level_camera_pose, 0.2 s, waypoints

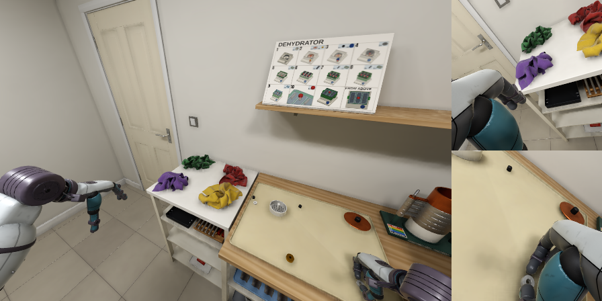R 483 675 254, -3 100 -6, 35 7 94, 8, tips 24 37 133, 26 77 135, 9 54 93. L -444 471 403, 0 100 0, -7 0 -100, 119, tips 21 14 152, 30 -130 154, 6 -130 154. Base. Camera 682, 0 47 88, 100 0 0
R621669313497600494535507594008t500500500i500500500m500500500 L389618351500600500493500400119t500500500i500500500m500500500 B500500500

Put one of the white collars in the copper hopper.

R621669313497600494535507594004t500503500i501495500m500500499 L389617351499600500492500400119 B499500500
